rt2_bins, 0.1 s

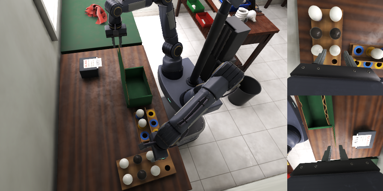R 434 -225 240, -1 0 -100, 99 -17 -1, 25. L 471 386 102, 20 -4 -98, -16 -99 1, 58. Camera 636 579 944, -25 -50 -83, -92 38 5

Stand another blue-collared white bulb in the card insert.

0 128 128 128 128 128 128 197 128 128 127 128 128 128 119
